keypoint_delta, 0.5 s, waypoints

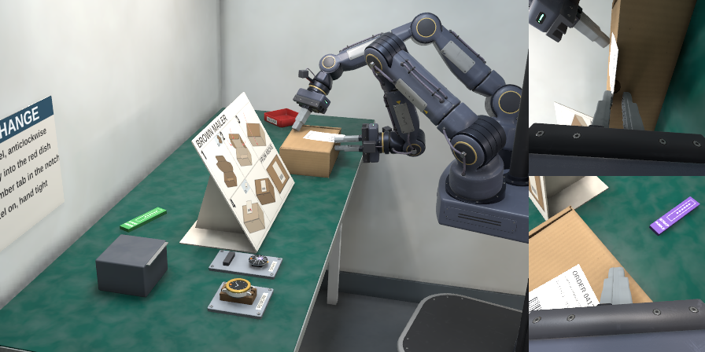R 106 670 2003, -49 75 -43, -66 0 75, 0. L 229 693 1907, -98 10 20, 10 99 -1, 15. Base. Camera 766, 0 39 92, 100 0 0

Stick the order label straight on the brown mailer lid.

R577505484504500497498500504 L497503500501499497500508497 B500500500
